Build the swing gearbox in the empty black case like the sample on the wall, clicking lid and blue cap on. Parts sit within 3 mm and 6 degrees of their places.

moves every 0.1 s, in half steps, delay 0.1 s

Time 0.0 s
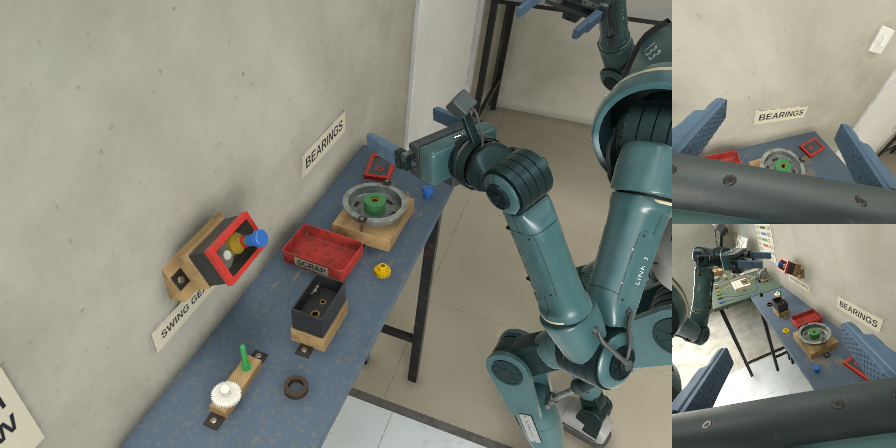C539 R598594517428525435432492573110e672644571 L523601433447514584584495554110e590658376

hold
L490508492498496498500
L476522478494492496500
L459538459490484494500
L443550445486478492460
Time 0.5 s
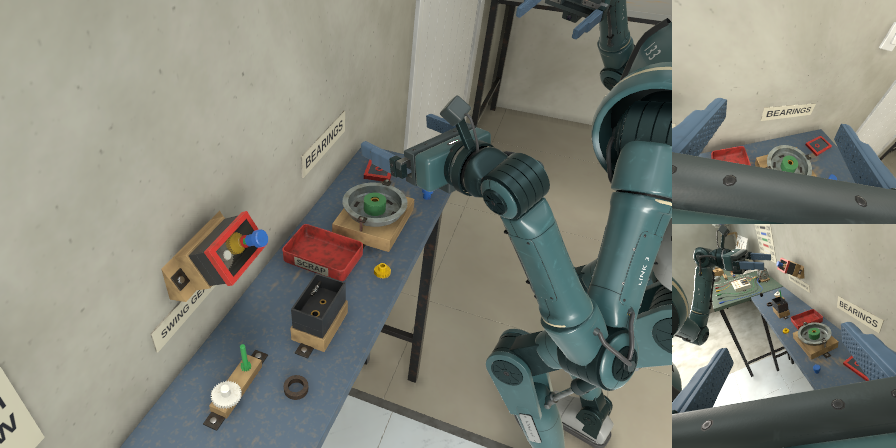C539 R598594517428525435432492573110e672644571 L519604430444517581582495558110e590658375

L433558435484474490460
L429562431484472490460
L429564431486472488460
L429564431486472486460
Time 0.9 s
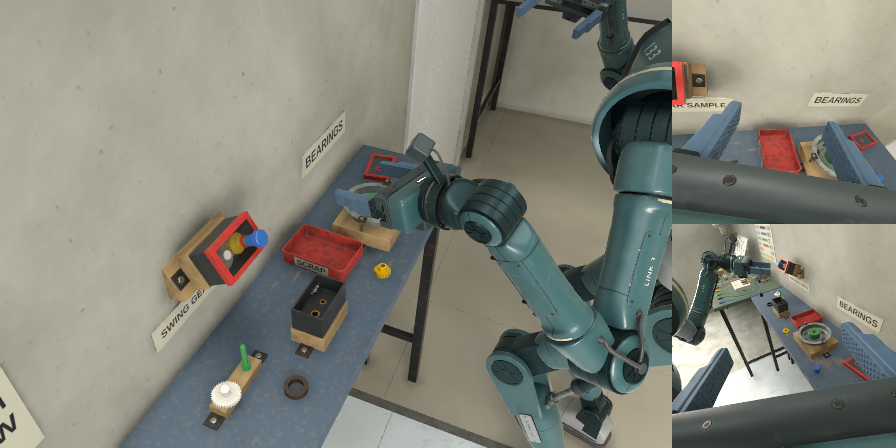C539 R598594517428525435432492573110e672644571 L503619414430532564567496574074e593656372

L431562431486472486460
L431562429486470486461
L433562429488470484500
L433562429490472484500
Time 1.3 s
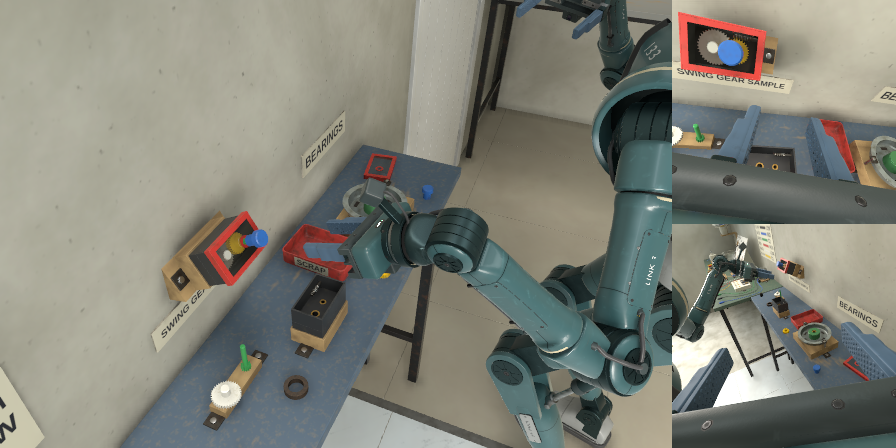C539 R598594517428525435432492573110e672644571 L489633399423546545549498587038e591653370

L433562429490472484500
L433562431490472482500
L433560431492472482500
L433562431492472482500
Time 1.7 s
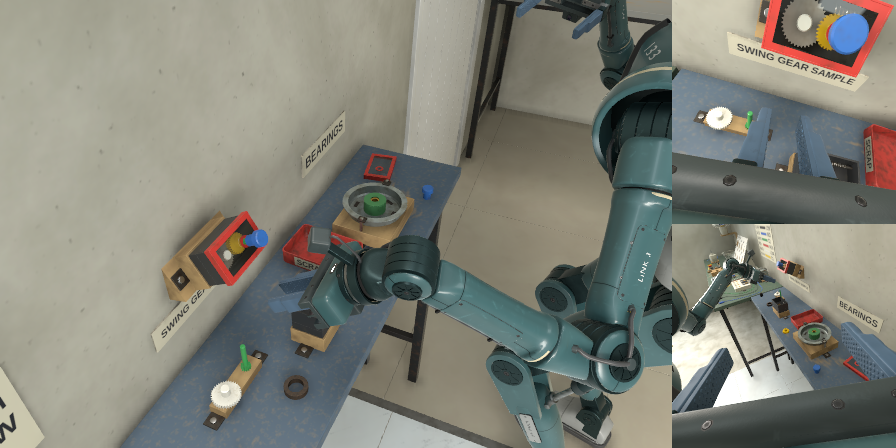C539 R598594517428525435432492573110e672644571 L476645385423557528533498594026e586650368

L439564437494472482500
L445564443494474484500
L461556457496478486500
L477544474498484490500
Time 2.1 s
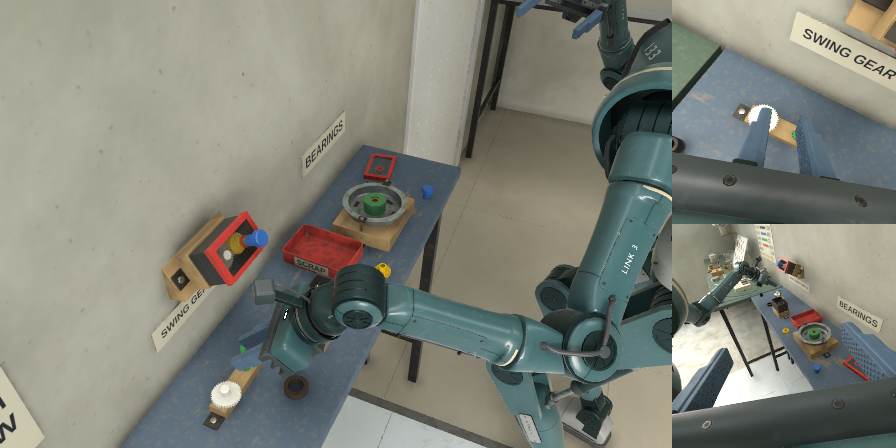C539 R598594517428525435432492573110e672644571 L464660371428569509513500599026e575643368

L490528488500492494500
L496510496500496498500
hold
hold
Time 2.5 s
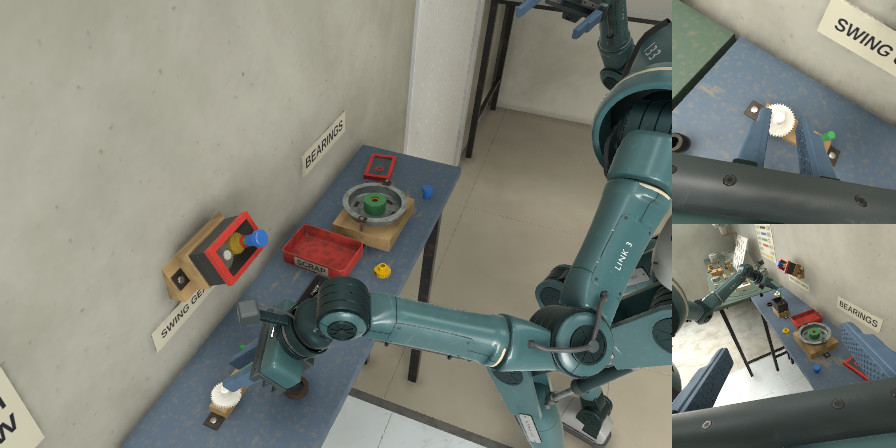C539 R598594517428525435432492573110e672644571 L462664369430571506508500600026e574643368

L498502502
L492512500
L484520496
L482526496
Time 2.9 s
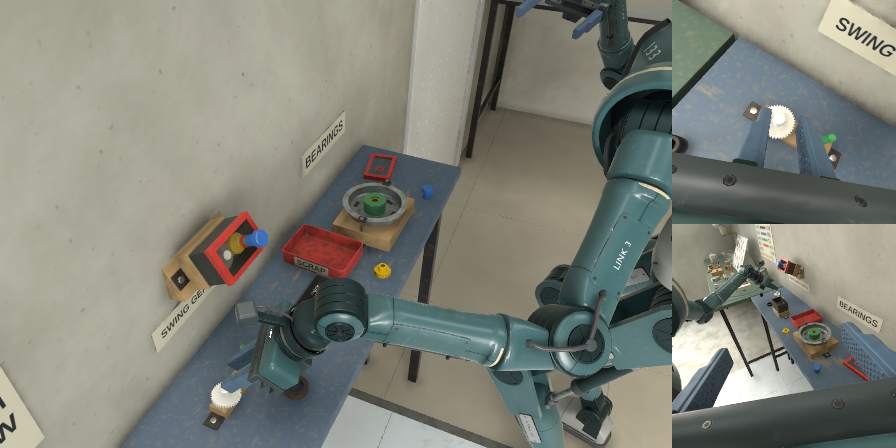C539 R598594517428525435432492573110e672644571 L460666369430571506508500600026e573642369

L484526500
L488524502
L492520504
L496512502
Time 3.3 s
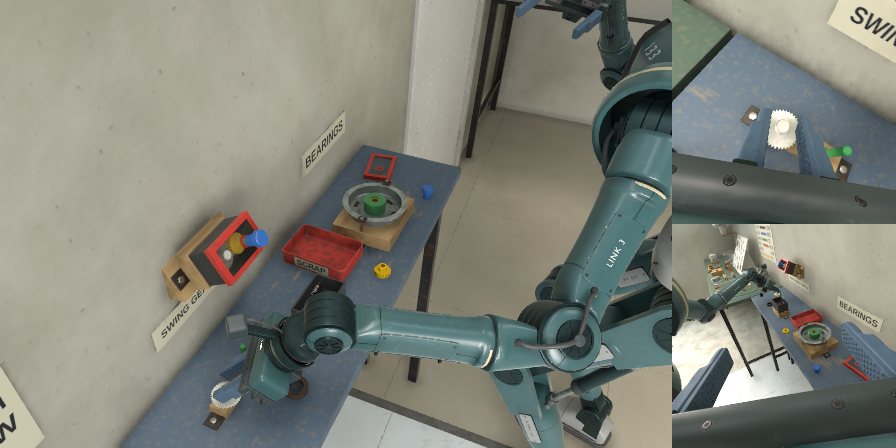C539 R598594517428525435432492573110e672644571 L458671369430571506509500600026e571643370

hold
hold
L500500500500500500474
hold
hold
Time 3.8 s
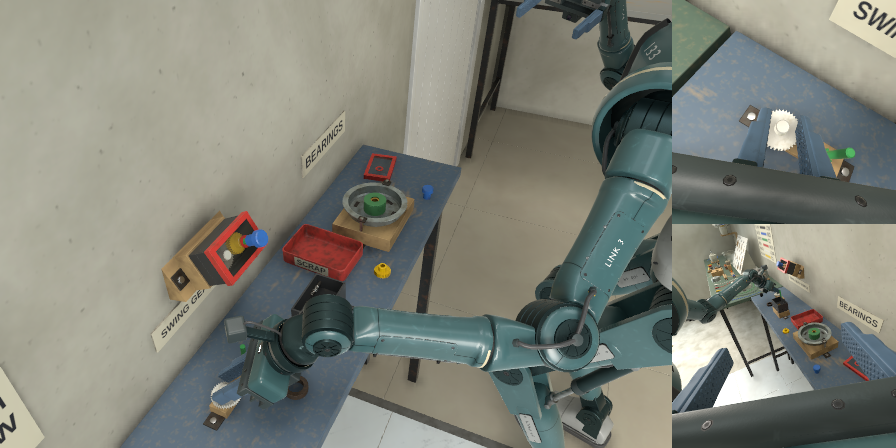C539 R598594517428525435432492573110e672644571 L458672369430571506509500600019e571643371

hold
hold
L500500500
hold
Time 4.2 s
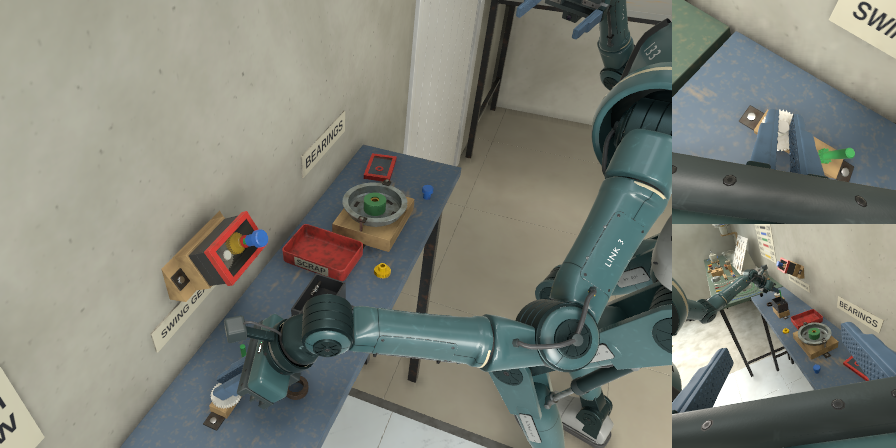C539 R598594517428525435432492573110e672644571 L458672369430571506509500600012e571643371

hold
L500476500e500498500
L502452500e496492496
L506432506500504500500
L514426512500508500500
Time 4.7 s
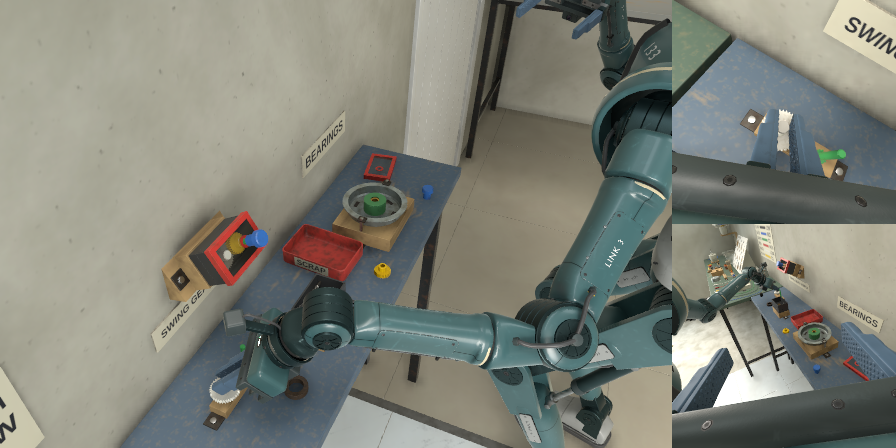C539 R598594517428525435432492573110e672644571 L458665369430571506509500600012e570641370

L535432535500508500500
L557448557500508500500
L569464569500510500500
L575472574500510500500
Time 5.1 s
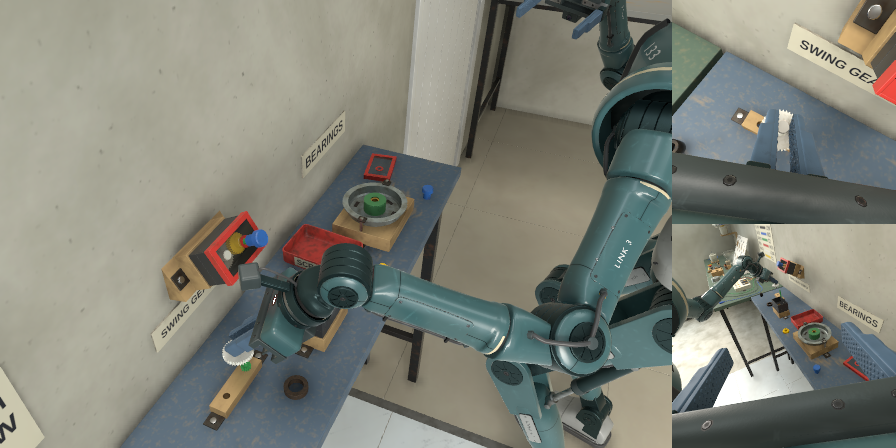C539 R598594517428525435432492573110e672644571 L467652378430570511515500599012e576642367

L577478576500510500500
L576484578500510500500e534528507
L571502571500510500500
L559520561500508498500
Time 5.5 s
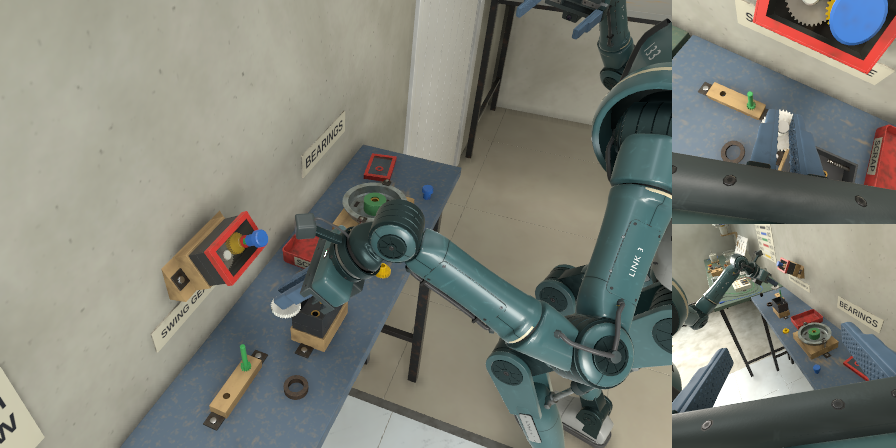C539 R598594517428525435432492573110e672644571 L481647393430570515521501598012e582647367

L537534541502506498500
L516536520502504500500
L504524506
hold
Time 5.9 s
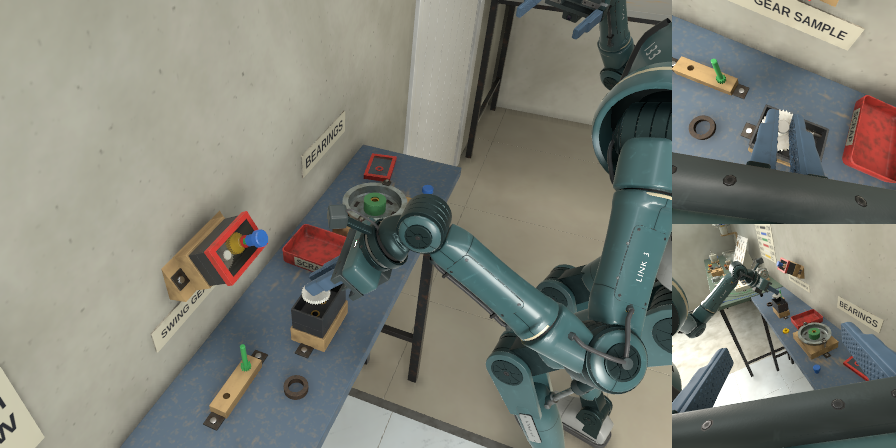C539 R598594517428525435432492573110e672644571 L489654402431570518526500597012e589652369

hold
L500500500
hold
L500504500
L498510500
L496512500
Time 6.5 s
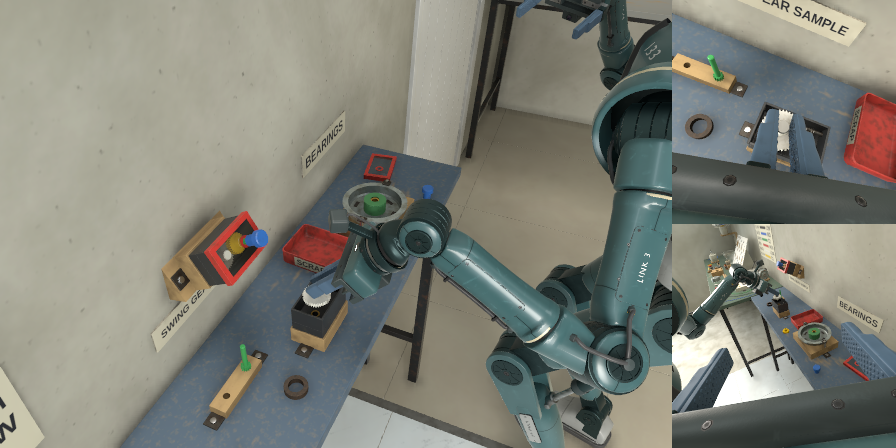C539 R598594517428525435432492573110e672644571 L489655402431570518526500597012e589653369

L498512500
L498510500
L500512500
L500512500
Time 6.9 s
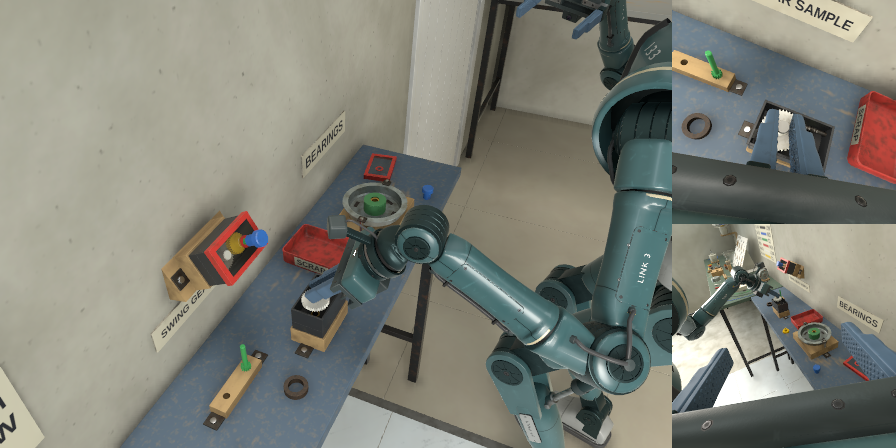C539 R598594517428525435432492573110e672644571 L489657402431570518526500597012e590653370

L500512500
L500510500
L500510502
L498512502
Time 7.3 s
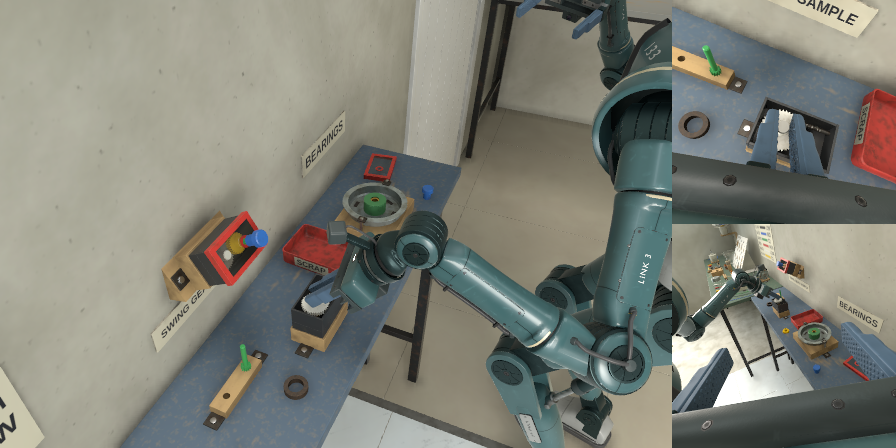C539 R598594517428525435432492573110e672644571 L489660402431570518526500597012e591654370

L498512502
L498510500
L500510500
L500512500
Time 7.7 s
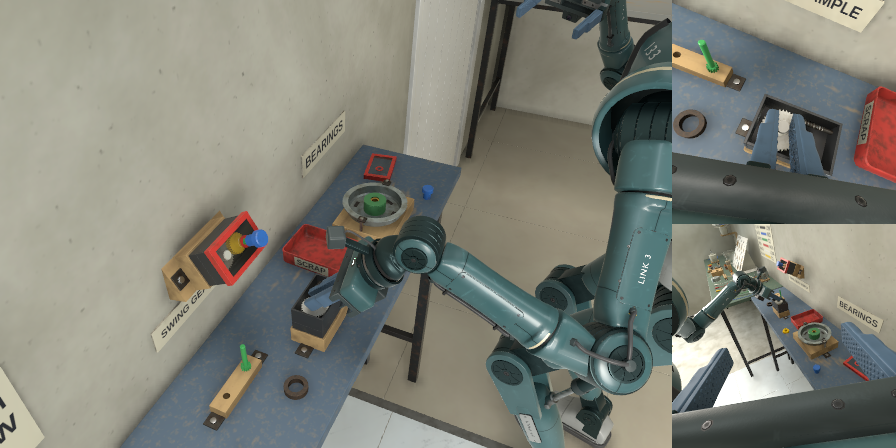C539 R598594517428525435432492573110e672644571 L489662402431570518526500597012e592655371

L500512500
L500510500
L500510500
L500510500
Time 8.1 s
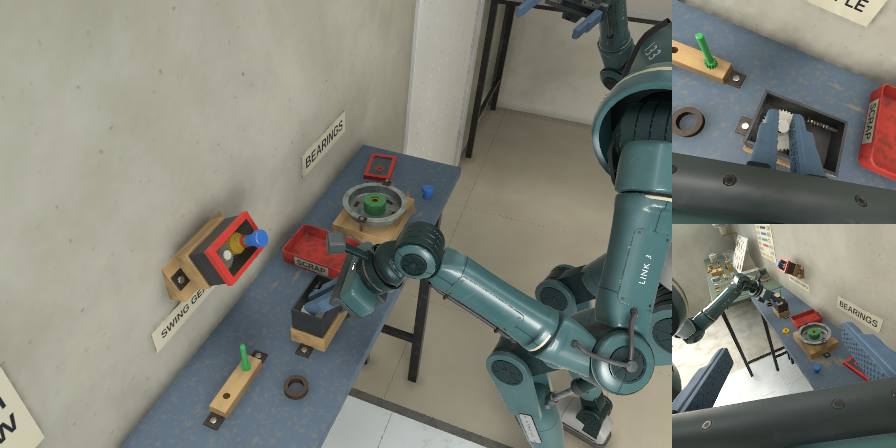C539 R598594517428525435432492573110e672644571 L489664402431570518526500597012e593655371

L500510500
hold
hold
L500506500500500498510
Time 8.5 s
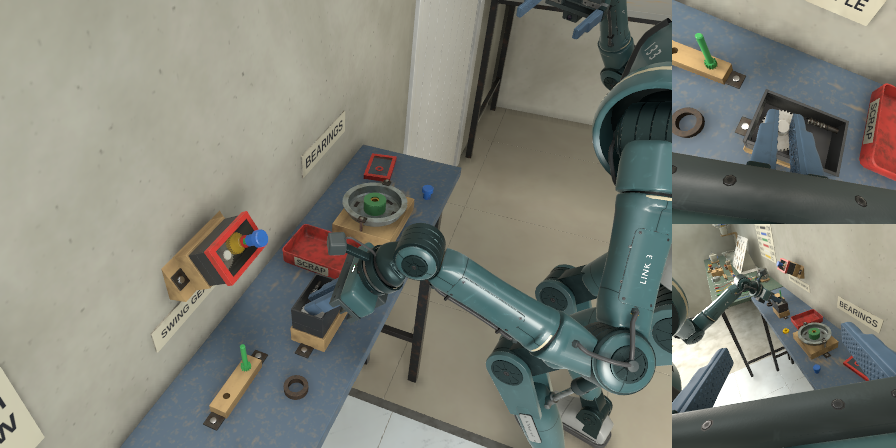C539 R598594517428525435432492573110e672644571 L489664402431570518526500597012e593655371

L500502500500500498507
L500498500
hold
hold
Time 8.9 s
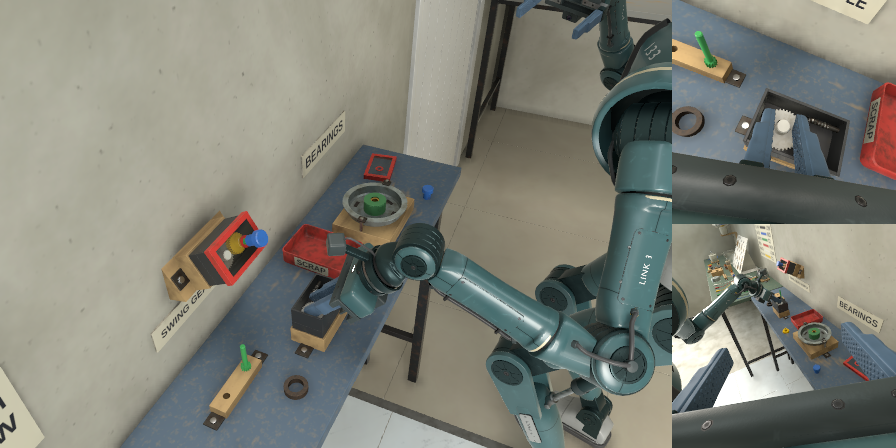C539 R598594517428525435432492573110e672644571 L489665402431570518526500597019e593655371

hold
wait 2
L500478500
L498458498
L488458486500500502500
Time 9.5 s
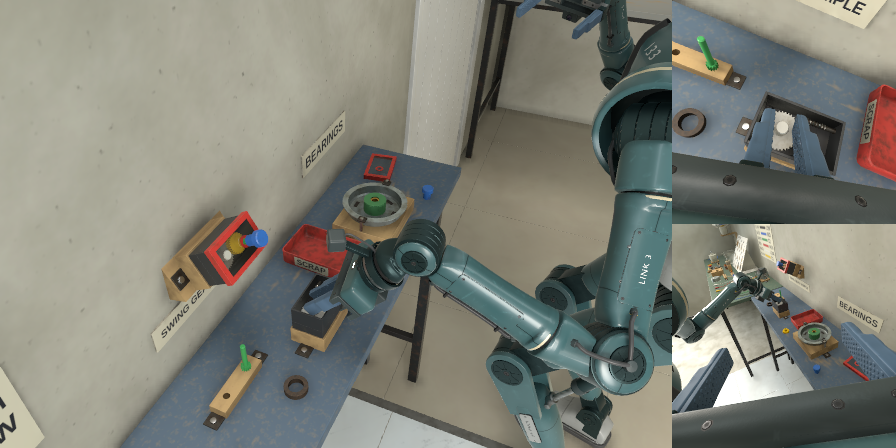C539 R598594517428525435432492573110e672644571 L489661402431570518526500597019e592655371

L477472470502500504500
L457488445502500504500
L442500425502500506503
L438510421502500508500
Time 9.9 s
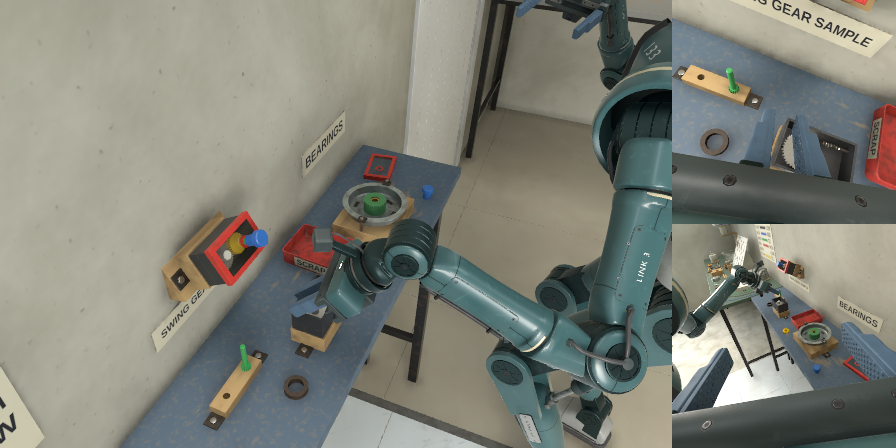C539 R598594517428525435432492573110e672644571 L482656393429568519526500597019e588651369

L443518429502500508500
L461524449502500506500
L479528470
L490518488
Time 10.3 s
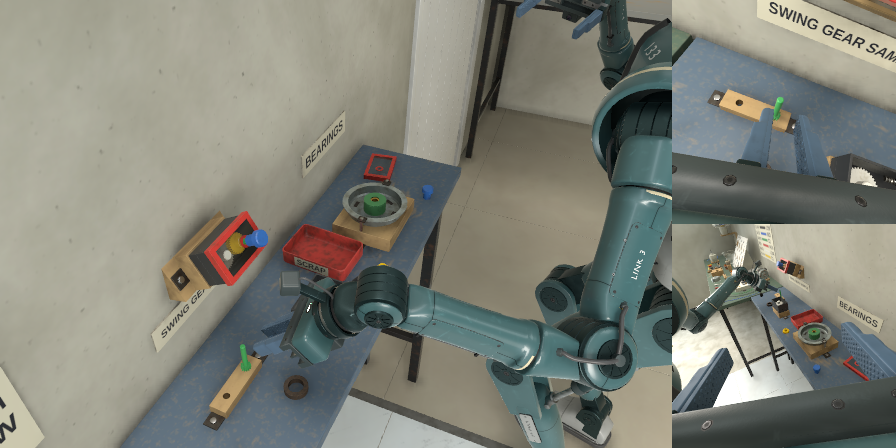C539 R598594517428525435432492573110e672644571 L471661380426565520526500596022e584649368

hold
L500500500
hold
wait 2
L490508504500500502500
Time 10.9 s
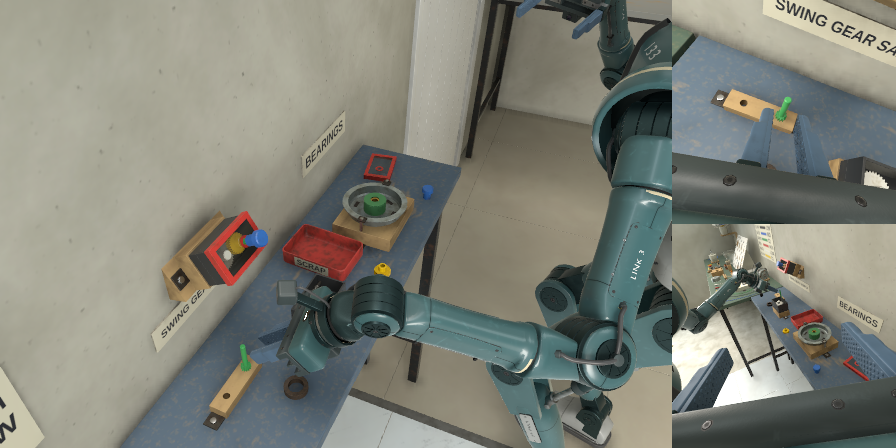C539 R598594517428525435432492573110e672644571 L471662379426565520526500597022e583649368

L478514508
L472516509
L472514509
L476512508
